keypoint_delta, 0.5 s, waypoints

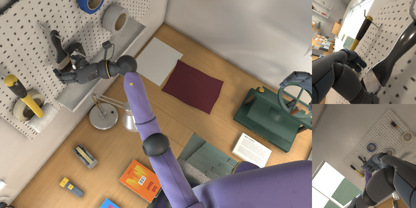R 483 665 319, -77 -2 -64, -64 -2 77, 83, tips 17 -11 104, 26 92 107, 7 92 107. L -218 804 456, -82 31 48, 53 10 84, 64, tips 16 1 105, 26 -79 107, 7 -79 107. Camera 2372, 9 92 38, 99 -10 0

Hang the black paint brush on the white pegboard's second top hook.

R500500501 L525505480504501506496499494t500503501i500495500m500495500
